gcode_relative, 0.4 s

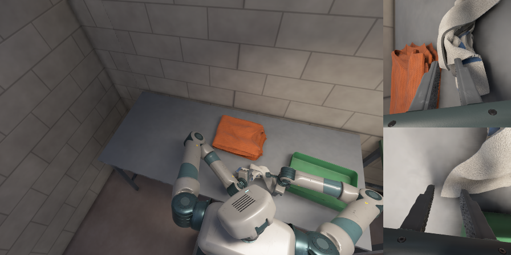R 429 -171 43, 1 1 -100, 99 -17 0, 44. L 471 -7 110, 72 -28 -64, -69 -16 -71, 26. Base. Camera -81 68 1342, 52 26 -81, 32 -94 -10

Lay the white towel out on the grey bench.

T1 G91 G1 X0.6 Y1.5 Z-15.4 A-1.3 B-3.2 C0.0 S43.9
